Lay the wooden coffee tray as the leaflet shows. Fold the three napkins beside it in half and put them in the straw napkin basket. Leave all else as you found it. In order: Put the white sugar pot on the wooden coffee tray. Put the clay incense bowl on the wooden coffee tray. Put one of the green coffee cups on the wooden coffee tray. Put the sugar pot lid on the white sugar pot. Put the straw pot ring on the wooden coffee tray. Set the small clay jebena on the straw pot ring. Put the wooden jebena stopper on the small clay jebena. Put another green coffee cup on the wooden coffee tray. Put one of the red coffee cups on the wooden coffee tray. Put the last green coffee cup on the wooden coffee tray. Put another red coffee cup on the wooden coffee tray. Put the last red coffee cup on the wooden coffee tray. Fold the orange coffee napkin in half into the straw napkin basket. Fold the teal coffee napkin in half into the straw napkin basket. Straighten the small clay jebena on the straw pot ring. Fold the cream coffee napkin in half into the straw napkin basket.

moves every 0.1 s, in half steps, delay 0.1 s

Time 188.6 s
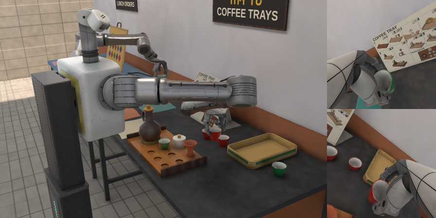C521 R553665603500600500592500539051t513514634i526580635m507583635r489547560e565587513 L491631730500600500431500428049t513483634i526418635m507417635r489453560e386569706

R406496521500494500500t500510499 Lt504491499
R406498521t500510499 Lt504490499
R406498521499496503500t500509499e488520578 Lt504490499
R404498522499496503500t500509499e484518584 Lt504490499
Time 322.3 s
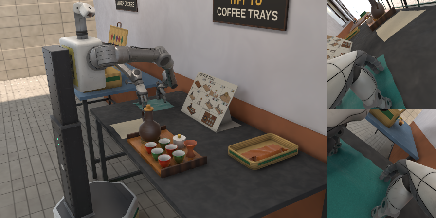C521 R487702828501600498456503590077t511505634i526597635m507601636r489543572e491600737 L451702806503600495456506589074t511493634i526403635m507403635r489456571e376609862

R507496477505504503500 L501494496501504502500t500501500
R507498477 L501496497503506501500t499504500
R506500479503504501500 L501498497504506501500
R506500479503504501500 L499500498504506501500t499503500
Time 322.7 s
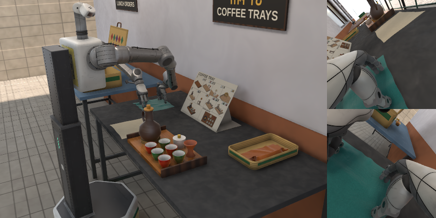C521 R488701825500600500458500591076t511505634i526597635m507597636r489543572e496599732 L452702805502600496458505591072t512491634i526403635m507403635r489456571e377608862

R506500479505504503500 L501498497503506503500
R506498481 L501498496
R503498484503502501500 L501498496503502501500
hold
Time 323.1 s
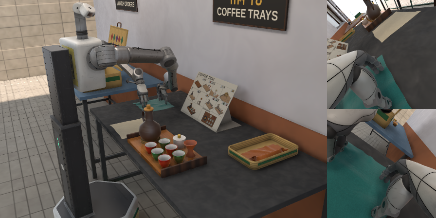C521 R489702821499600503461497592075t511505634i526597635m507597636r489543572e499600727 L452702805500600498461502592075t511494634i526403635m507403635r489456571e379607861

R499498496
hold
hold
hold
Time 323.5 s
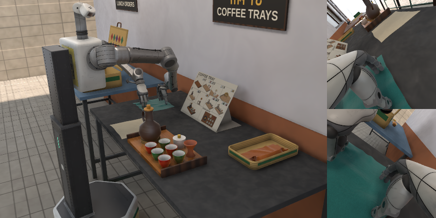C521 R490702820499600503461497592075t511505634i526597635m507597636r489543572e500600726 L452702805500600498462502592075t511494634i526403635m507403635r489456571e380607861

R498500501 L499502496502502499500
R497504505500502500500 L499506498
R497506503 L499508498503500501500
R498506501 L499506498
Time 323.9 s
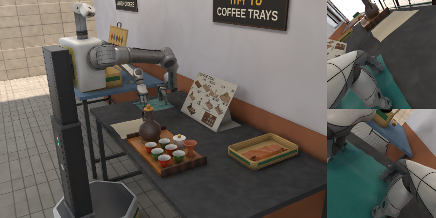C521 R489702821498600503462497592075t511505634i526597635m507597636r489543572e499601727 L452703805500600499462501593075t511494634i526403635m507403635r489456571e380607861

R499506498 L499508498
R499506496
Lm500500501
hold
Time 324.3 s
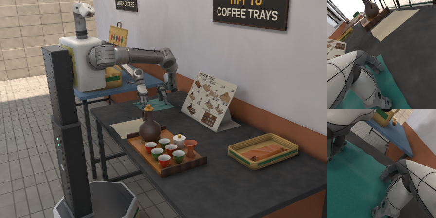C521 R489703821499600503462497593076t511505634i526597635m507597636r489543572e499602728 L452703805500600499462501593075t511495634i526404635m507403635r489456571e380608861

Lt500500499
Li499499500
hold
L497506499
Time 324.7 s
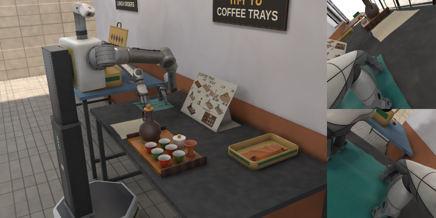C521 R489703821499600502462498593076t511505634i526597635m507597636r489543572e498601728 L452703805500600499462501593075t511495633i526404635m507403635r489456571e380608861

hold
Rm500499499
hold
Lt500500501m500500502
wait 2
Rm500501500 L497508499500500500500i501500500
Lm499499501
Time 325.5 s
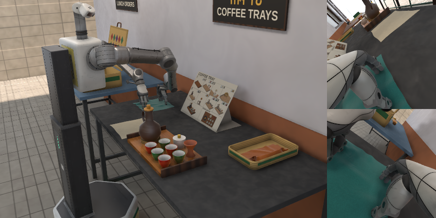C521 R489703821499600502462498593075t511505634i526597635m507596635r489543572e498601728 L452703805501600499462501593075t511495634i525403635m507404636r489456571e380608861

R499504498 L498508501
R499504498501500502500 Lm499498500
hold
hold
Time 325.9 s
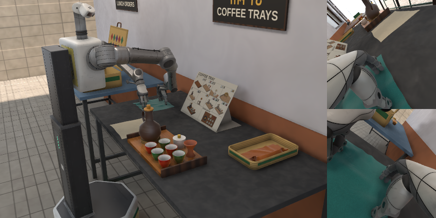C521 R489703822499600502462498593076t511505634i526597635m507597635r489543572e498601728 L452703805501600498462502593075t511495634i526403635m507404636r489456571e380608861

Rt500503500i500495501m500497501 Lt500498500i500503500m500503500
Rt501506500i500494500m500495500 L499506498t501495500i500507500m500505500
Rt502510500i500494500m500495500 Lt501491500i500505500
Rt501505500i500496500m500495500 Lt502490500i500505500m500505500
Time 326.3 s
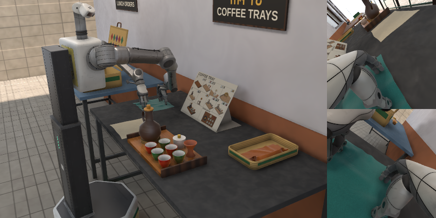C521 R489703821499600502463498593072t511505634i526593636m507595635r489543572e498601729 L452703805501600499462502593074t511495634i526406635m507404635r489456571e380608861

Rt501505500i500496500m500495500 Lt501495500i500505500
Rt500501500i500499500m500499500 Lt501495500
Rt501519500i499492500m500493499r500500498 Lt501495500m500505500
R499504496t503538495i498483498m499484497r500500497
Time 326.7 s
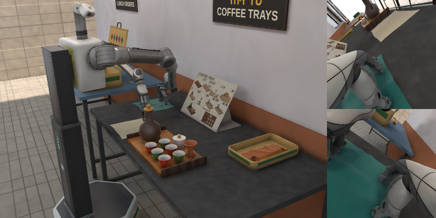C521 R489703821499600502463498593067t511506634i526588635m507590635r489543572e498601728 L452703805501600499462502593068t512493634i526412635m507405635r489456571e380608861

Rt505554487i498476496m499477494r500500497
Rt505548485i499479495m499480494r500500497 Lt501494500m499505500
Rt496479503i501514502m501512503r500500502
R501496496500500500500i502522503r500500503 L499498498
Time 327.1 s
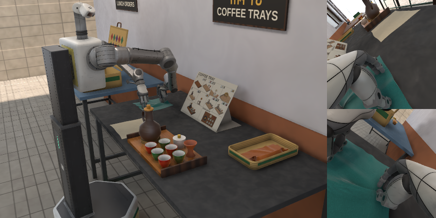C521 R489704821499600502462498593000t520552624i524565632m506568630r489544568e498602728 L452703805501600499462502593067t512492634i526412635m507406635r489456571e380608861

Rt493464509i502524504 Lt501494500m500505500
R501500496t496476503i501514501m500506501 Lm500505500
Rt497481501i500502500 Lt500496500i499503500m500502500r500500499
Rt497482500i500498500 Lt500496500r500500497
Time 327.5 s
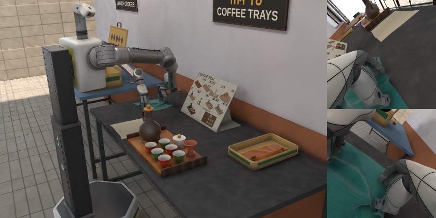C521 R489703822498600502462498593049t514523634i526589636m507586635r489544571e498601728 L452703805501600499462502593058t513486634i526413635m507411635r489456571e380608861

Rt498484499 Lt501479497i499512499m500509498
Lt503469493i499517497m500516496r500500497
Lt502476495i499514498m500513497r500500497
Rt499493500 Lt497514502i501491501m500496502r500500503
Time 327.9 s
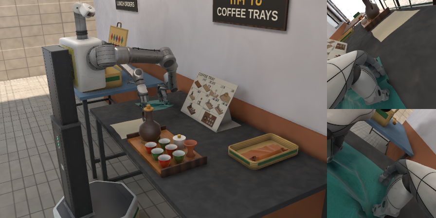C521 R489703822499600502463498593060t512511634i526587636m507587635r489544571e498601728 L452703805501600499462502593029t516468632i525425634m507420634r489456568e380608861

Rt499495500 Lt495526505i501483502m500488503
hold
Rt499497501
Rt500497501 L499500498t499506500
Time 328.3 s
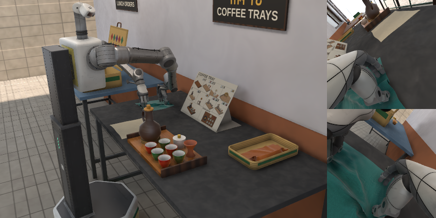C521 R489703821499600502463498593060t512510634i526587636m507587635r489544571e498601728 L452703805501600499462502593050t513481634i525415635m507415635r489456571e380608861

Rt500498501
R499504496500500500500t500498500 Lt499504500
R499502496497500499500t500499500
R499500498494498496500
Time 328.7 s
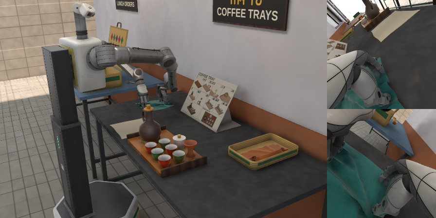C521 R489703821499600501463498593059t512511634i526587636m507587635r489544571e498601729 L452703805501600499462501593055t513484634i525413635m507414635r489456571e380608861

R498500501494498496500t500500499 Lt499503500
R497500503495500497500t500502500
R494502506t501504500
R492502509497500499500
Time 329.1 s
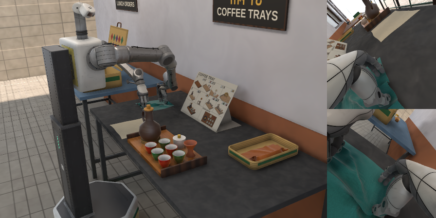C521 R489703822501600498462503592058t512512634i526586636m507587635r489544571e496598732 L452703805501600499462501593055t513485634i525413635m507413635r489456571e380608861

R491500511i500504500
R491500516
R489502516i500506500
R488500515i500506500m500502500
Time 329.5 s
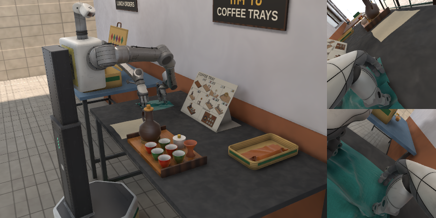C521 R488703825501600497462504592054t513515634i526584635m507586635r489544571e494598735 L452703805501600499462501593056t513485634i525413635m507413635r489456571e380608861

R490500514i500507500
R491502516
R490502514m500502501
R490500514i500506501
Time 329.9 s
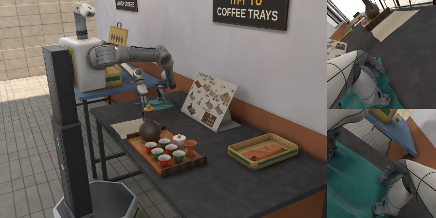C521 R486703828501600497462504592055t513515634i525585635m507586635r489544571e491599738 L452703805501600499462501593056t513486634i525413635m507413635r489456571e380608861

R491500511i501506501m500503501 Lt500502501
R492500509
R495502504i501505500
Rm501503500
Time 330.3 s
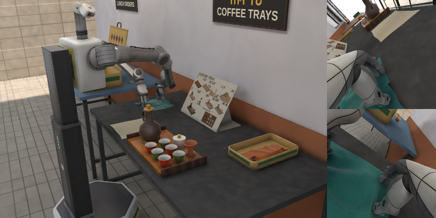C521 R485703831501600497462504592056t513515634i525587635m507587635r489544571e488600740 L452703805501600499462501593056t513485634i525413635m507413635r489456571e380608861

Lt500502500
hold
hold
R499494496t500497500i500508500m500505501 L499498498
R499486496t499493500i500513500m500510501 L499496498t500502499
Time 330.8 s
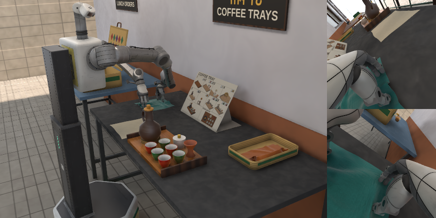C521 R485703831501600497462503592056t513515634i526587635m507588635r489544571e488601740 L452703805500600499462501593056t513485635i525413635m507413635r489456571e380608861

R503482491t499492500 L499492498
R508484480500502500500i500502500m499503500 L499490498t500500499
R513488475502504499500i500497500m499499499 L500490500502502499500t500499500
R514494474i500496500 L499492504503504501500t500498500
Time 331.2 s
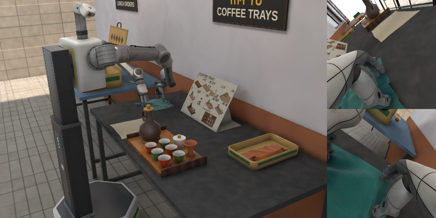C521 R485700830502600496462504593074t512508634i526599635m507597636r489544571e490597739 L452702806501600499462502593057t512487634i525413635m507413635r489456571e380607861

R514498474501504502500 L500496506503504501500
R513500475 L500498506
R514498474502502499500 L500498506503502501500
R512498473502502499500 L498500507503504501500
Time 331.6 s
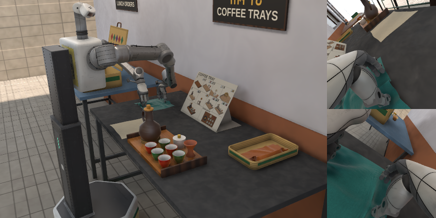C521 R489700825501600497465503594073t511507634i526595635m506595635r489544571e494596735 L452701807500600500464500593056t513485634i525413635m507413635r489456571e380606861

R514502474501504502500 L497502505503504501500
R511506477501504502500 L499502503503502501500
R506510485 L501502502
R500510494 L500502500
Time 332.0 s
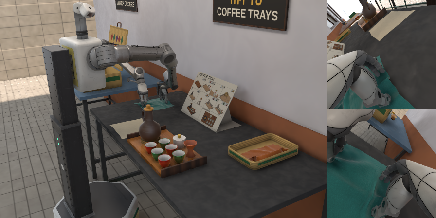C521 R491701821501600498467502594073t511507634i526595635m506595635r489544571e498596730 L452702809499600502466498594056t513485634i525413635m507413635r489456571e381606861

R499506498
hold
hold
hold
